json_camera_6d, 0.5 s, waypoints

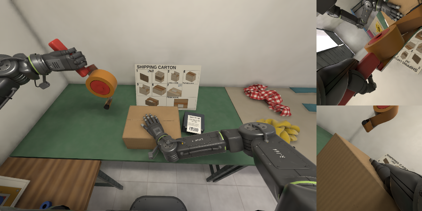R -40 139 652, -23 27 94, -40 -90 16, 25, tips 48 87 63, 22 120 82, 4 128 87, -15 121 81, -33 102 72. L -279 -183 454, 32 -65 69, -95 -22 23, 0, tips 14 -30 104, 17 -33 92, 4 -25 70, -9 -26 68, -16 -24 66. Base. Camera 1448, 0 -66 -75
{"right": {"position": [-0.040, 0.139, 0.652], "rotation": [-0.890, 0.333, -0.312, -0.396, -0.904, 0.162], "gripper": 0.025, "thumb": [0.048, 0.087, 0.063], "index": [0.022, 0.120, 0.082], "middle": [0.004, 0.128, 0.087], "ring": [-0.015, 0.121, 0.081], "little": [-0.033, 0.102, 0.072]}, "left": {"position": [-0.279, -0.183, 0.454], "rotation": [0.000, 0.728, 0.686, -0.947, -0.221, 0.234], "gripper": 0.000, "thumb": [0.014, -0.030, 0.104], "index": [0.017, -0.033, 0.092], "middle": [0.004, -0.025, 0.070], "ring": [-0.009, -0.026, 0.068], "little": [-0.016, -0.024, 0.066]}, "base": [0.000, 0.000, 0.000]}

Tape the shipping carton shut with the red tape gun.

{"right": {"position": [-0.039, 0.142, 0.655], "rotation": [-0.889, 0.337, -0.309, -0.400, -0.901, 0.168], "gripper": 0.023, "thumb": [0.047, 0.087, 0.063], "index": [0.023, 0.122, 0.079], "middle": [0.004, 0.127, 0.087], "ring": [-0.015, 0.122, 0.081], "little": [-0.033, 0.101, 0.073]}, "left": {"position": [-0.183, -0.230, 0.421], "rotation": [0.307, 0.585, 0.751, -0.921, -0.015, 0.388], "gripper": 0.000, "thumb": [0.014, -0.048, 0.098], "index": [0.016, -0.028, 0.087], "middle": [0.005, -0.023, 0.065], "ring": [-0.009, -0.025, 0.064], "little": [-0.013, -0.022, 0.059]}, "base": [0.000, 0.000, 0.000]}
